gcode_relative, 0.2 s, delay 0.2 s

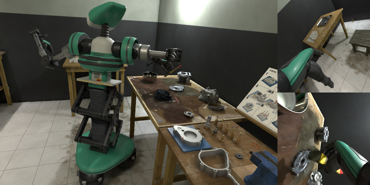R 412 -470 148, -17 -72 -68, 97 -24 0, 37, tips 15 20 124, 20 72 125, 4 72 126, -13 66 121, -28 68 109. L 242 677 227, 0 0 -100, -100 0 0, 96, tips 15 12 123, 21 -106 124, 4 -106 125, -13 -107 122, -28 -104 102. Base. Camera -1135 -585 581, 89 22 -39, 27 -96 6

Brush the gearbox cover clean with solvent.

T1 G91 G1 X30.5 Y47.7 Z0.6 A-0.3 B-0.1 C1.9 S22.2
